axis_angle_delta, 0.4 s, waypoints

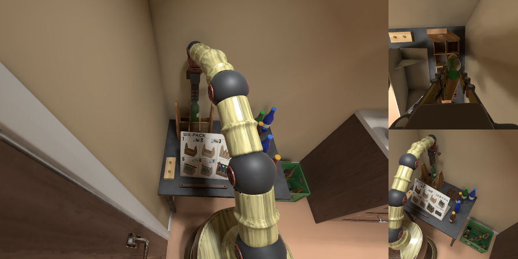R 813 36 1084, 0 1 -100, 98 -20 0, 28. Base. Camera 56 179 1764, 59 -11 -80, -18 -98 0

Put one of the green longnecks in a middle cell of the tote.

position: 0.0 0.0 -6.3; rotation: 0.31 0.95 0.03 0.1; gripper: 0.0
base: 0.0 0.0 0.0
